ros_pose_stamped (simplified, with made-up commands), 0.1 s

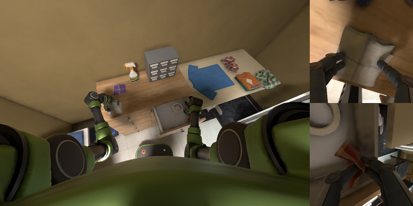R 422 -364 125, 11 -45 -88, 22 -86 47, 0, tips 0 -6 146, 12 6 148, -12 5 148. L 509 329 186, 0 -1 -100, 53 -85 1, 68, tips 0 43 145, 12 -42 147, -12 -42 147. Base. Camera 96 -5 1015, 45 -4 -89, -8 -100 0
right_pose: {position: {x: 0.4215, y: -0.3644, z: 0.1247}, orientation: {x: 0.963, y: 0.120, z: 0.027, w: 0.238}}
right_gripper: {position: 0.0000}
right_thumb: {thumb_x: 0.0000, thumb_y: -0.0055, thumb_z: 0.1456}
right_index: {index_x: 0.0115, index_y: 0.0060, index_z: 0.1479}
right_middle: {middle_x: -0.0115, middle_y: 0.0052, middle_z: 0.1476}
left_pose: {position: {x: 0.5087, y: 0.3290, z: 0.1858}, orientation: {x: 0.961, y: 0.275, z: -0.001, w: 0.003}}
left_gripper: {position: 0.0677}
left_thumb: {thumb_x: 0.0000, thumb_y: 0.0426, thumb_z: 0.1453}
left_index: {index_x: 0.0115, index_y: -0.0419, index_z: 0.1467}
left_middle: {middle_x: -0.0115, middle_y: -0.0424, middle_z: 0.1467}
base: {forward: 0.0000, left: 0.0000, turn_left: 0.000}

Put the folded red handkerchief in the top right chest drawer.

right_pose: {position: {x: 0.4174, y: -0.3649, z: 0.0992}, orientation: {x: 0.964, y: 0.120, z: 0.027, w: 0.238}}
right_thumb: {thumb_x: 0.0000, thumb_y: 0.0171, thumb_z: 0.1329}
right_index: {index_x: 0.0115, index_y: -0.0142, index_z: 0.1376}
right_middle: {middle_x: -0.0115, middle_y: -0.0153, middle_z: 0.1371}
left_pose: {position: {x: 0.5086, y: 0.3292, z: 0.1858}, orientation: {x: 0.961, y: 0.275, z: -0.001, w: 0.003}}
left_gripper: {position: 0.0680}
left_index: {index_x: 0.0115, index_y: -0.0421, index_z: 0.1468}
left_middle: {middle_x: -0.0115, middle_y: -0.0426, middle_z: 0.1465}
